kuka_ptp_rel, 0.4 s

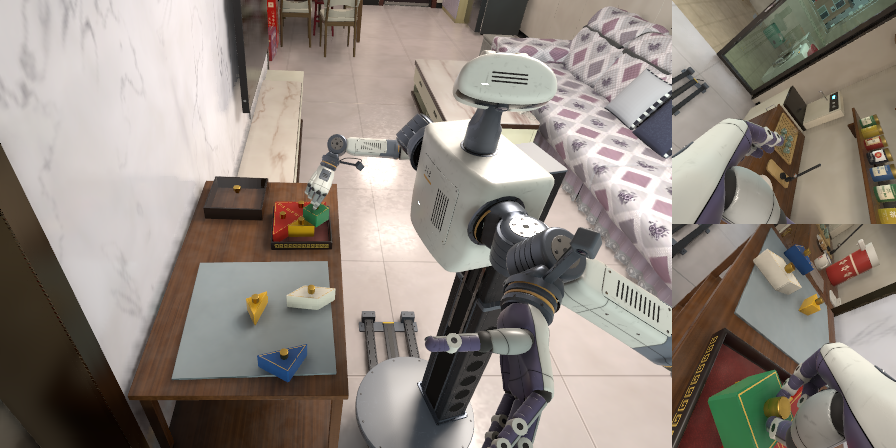R joints -47 38 47 108 95 -70 -97, 278 -497 120, 30 -11 -95, 46 89 4, 7, tips 15 31 124, 15 61 125, 7 44 70, -10 38 59, -22 39 56. L joints 83 110 -45 136 -128 84 -13, 400 528 636, 99 11 -7, 13 -92 36, 96, tips 15 12 123, 21 -106 124, 4 -106 125, -13 -107 122, -28 -104 102. Torso joints 806. Base. Camera 611 708 1048, -25 -73 -63, -96 29 5

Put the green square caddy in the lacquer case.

R: PTP_REL {A1 1.76, A2 -0.24, A3 -2.90, A4 -2.49, A5 -0.97, A6 1.29, A7 -1.91}
R: GRIP(0.0)
L: PTP_REL {A1 0.03, A2 0.06, A3 -0.01, A4 0.02, A5 0.03, A6 -0.03, A7 -0.01}
